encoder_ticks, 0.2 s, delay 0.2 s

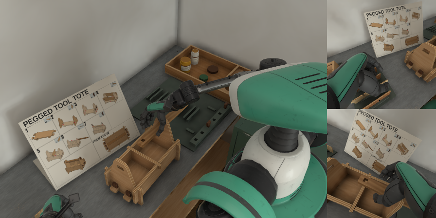R joints 64 51 -73 119 46 -61 73, 467 -57 205, -3 34 -94, 100 8 0, 47, tips 15 16 124, 21 78 126, 4 78 125, -12 78 122, -28 80 109. L joints 64 90 -80 104 122 -36 -8, 439 336 193, -9 -49 -86, -98 17 0, 20, tips 15 -22 124, 15 -71 125, 6 -44 74, -10 -40 66, -21 -39 60. Torso joints 357. Base. Camera -97 566 1131, 45 -55 -70, -77 -63 0
2771,2630,1216,3403,2568,1358,2882,47,15,16,124,21,78,126,4,78,125,-12,78,122,-28,80,109,2777,3077,1139,3235,3437,1634,1960,20,15,-22,124,15,-71,125,6,-44,74,-10,-40,66,-21,-39,60,357,0,0,2048

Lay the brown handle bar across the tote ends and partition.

2755,2622,1188,3386,2532,1391,2892,47,15,15,125,21,78,125,4,78,125,-12,78,122,-28,81,109,2777,3077,1139,3235,3438,1634,1959,20,16,-22,124,15,-71,125,6,-43,74,-10,-40,66,-21,-39,59,357,0,0,2048
